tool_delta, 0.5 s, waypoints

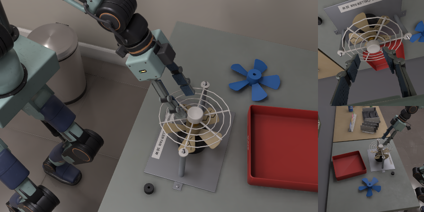R 60 829 605, 51 84 -17, 30 1 96, 60. Base. Camera 1018, 0 82 58, 100 0 0

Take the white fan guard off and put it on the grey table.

R498508504499497501500 B500500500
